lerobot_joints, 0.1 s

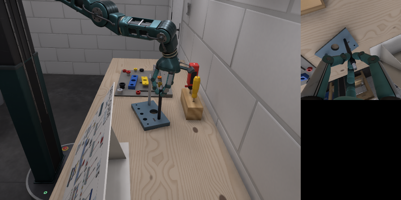R joints 28 62 27 23 -82 107, 591 -274 156, -21 -19 -96, -71 -65 28, 8, tips 0 -10 151, 11 7 152, -11 7 152. Torso joints 791. Base. Camera 499 -1008 547, 6 86 -51, 100 -4 4
{"j1.pos": 28.5, "j2.pos": 62.0, "j3.pos": 27.3, "j4.pos": 22.6, "j5.pos": -82.0, "j6.pos": 107.5, "grip.pos": 5, "thumb_x.pos": 0.0, "thumb_y.pos": -10.4, "thumb_z.pos": 151.1, "index_x.pos": 11.3, "index_y.pos": 6.5, "index_z.pos": 151.7, "middle_x.pos": -11.3, "middle_y.pos": 6.5, "middle_z.pos": 152.2, "t1.pos": 791.1, "forward.pos": 0.0, "left.pos": 0.0, "turn_left.pos": 0.0}

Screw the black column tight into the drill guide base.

{"j1.pos": 28.4, "j2.pos": 59.7, "j3.pos": 32.8, "j4.pos": 15.6, "j5.pos": -75.0, "j6.pos": 137.0, "grip.pos": 3, "thumb_x.pos": 0.0, "thumb_y.pos": 4.9, "thumb_z.pos": 142.3, "index_x.pos": -12.0, "index_y.pos": -5.6, "index_z.pos": 135.6, "middle_x.pos": 12.5, "middle_y.pos": -6.4, "middle_z.pos": 136.0, "t1.pos": 791.2, "forward.pos": 0.1, "left.pos": 0.0, "turn_left.pos": 0.0}
